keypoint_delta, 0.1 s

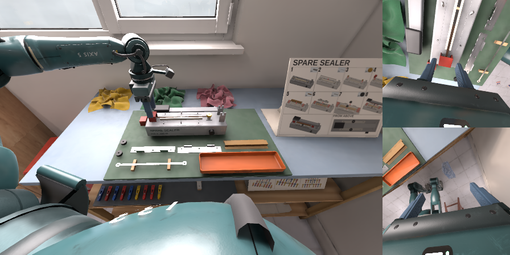R 419 132 106, -1 100 0, 95 1 -31, 110. L -151 318 414, 0 100 1, 2 1 -100, 46. Base. Head 18 45. Camera 437, 0 71 71, 100 0 0

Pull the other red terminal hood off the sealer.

R500500500 L500508501 B500500500 E500500
